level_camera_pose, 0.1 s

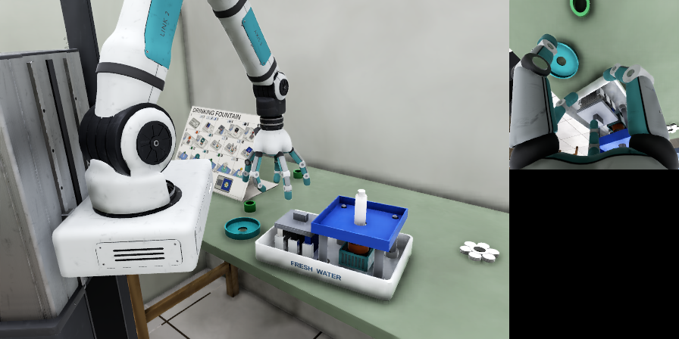R 34 377 939, 0 100 -1, 84 -1 -54, 158, tips 0 -89 147, 35 -11 147, 52 71 147, -52 71 146, -35 -11 147. Base. Camera 506, -1 34 94, 100 4 0
R509594485500600499584499446158t500500500i500500500m500500500r500500500l500500500 B500500500

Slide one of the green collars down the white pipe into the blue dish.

R502597495500600499584500446113t500518502i491503495m490486503r510486503l509503495
